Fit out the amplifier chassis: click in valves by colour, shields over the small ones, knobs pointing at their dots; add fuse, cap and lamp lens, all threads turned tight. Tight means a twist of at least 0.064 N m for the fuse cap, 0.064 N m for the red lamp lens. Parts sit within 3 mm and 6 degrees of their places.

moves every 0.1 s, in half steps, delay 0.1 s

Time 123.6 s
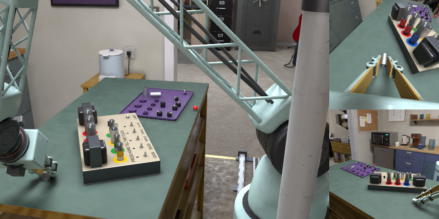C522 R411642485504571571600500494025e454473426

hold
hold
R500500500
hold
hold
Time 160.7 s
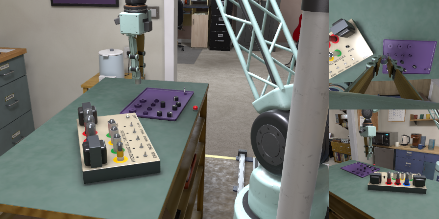C522 R473601602500600503538498592024e523457511

R492494391
R494496392496496498500
R493498389496496498500
R493498389496496500500
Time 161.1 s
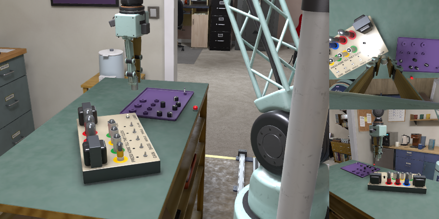C522 R472599578500600502536498593024e525447495

R494498392494496500500
R494500392494496500500
R492502391
R492502391496496500500
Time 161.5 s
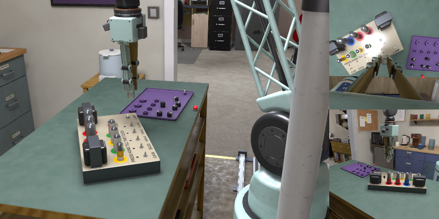C522 R470599554500600502533498594024e527440480

R494502392496496500500
R494504392494496500500
R492506391494496500500
R492508391496496500500
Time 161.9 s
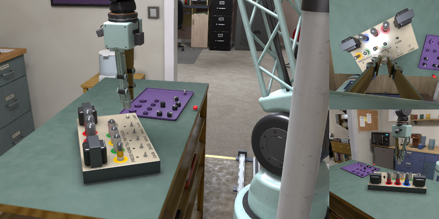C522 R469599530500600502531498595024e530435466

R492510391496496500500
R493516394
R493522400494496500500
R494528424
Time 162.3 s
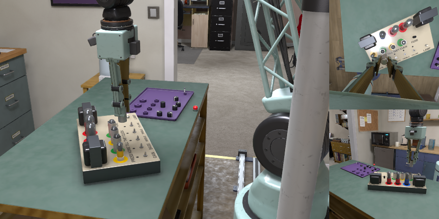C522 R467602506500600503528497596024e532432454

R496530451
R498528478
R499522493
R497512501
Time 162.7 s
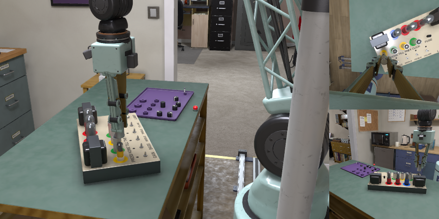C522 R466608494501600501527499596024e529433452

hold
R500500500
hold
hold
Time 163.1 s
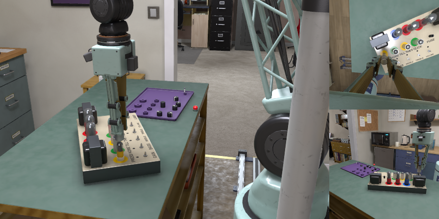C522 R466609494500600500527500596024e528433453

hold
R498512499
R498524499
R499532502
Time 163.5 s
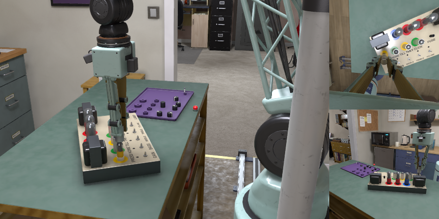C522 R466611494500600500527500596024e527433454

R502532501
R500534500
R500536500
R500532500
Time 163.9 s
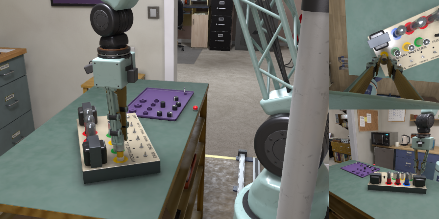C522 R466619494501600500527500596024e521436458

R500526500
R501518498
R501516498
R500514500
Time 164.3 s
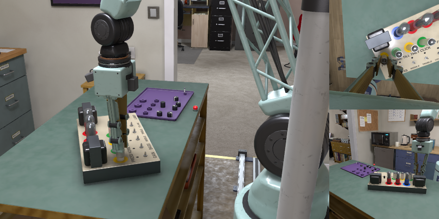C522 R466624494500600500527500596024e516438461

R499512502
R500510500
R500510500
R500514500
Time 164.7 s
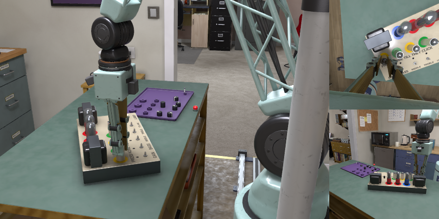C522 R466626494501600500527500596024e514439462

R500516500
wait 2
R500508500
R500502500500500500510
R500500500
